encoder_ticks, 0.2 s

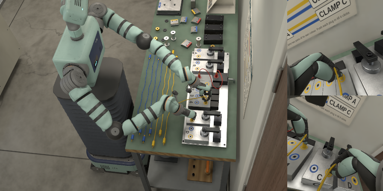R joints 41 38 -37 88 49 -76 89, 583 -185 86, 10 29 -95, 95 -31 1, 0, tips 14 32 104, 15 46 105, 6 37 53. L joints 80 -3 -72 22 60 -52 93, 650 -67 84, 9 -30 -95, -96 -29 0, 0, tips 16 -33 104, 15 -46 105, 6 -37 53. Torso joints 330. Base. Camera 687 -1132 1615, -20 56 -80, 98 16 -13
2520,2477,1623,3050,2609,1185,3061,0,14,32,104,15,46,105,6,37,53,2953,2012,1230,2296,2731,1457,3106,0,16,-33,104,15,-46,105,6,-37,53,330,0,0,2048

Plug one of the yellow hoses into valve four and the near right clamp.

2521,2475,1621,3040,2610,1190,3055,0,13,38,102,15,37,102,6,37,53,2959,1958,1240,2184,2748,1505,3034,0,14,-39,102,14,-42,103,6,-38,53,329,0,0,2048
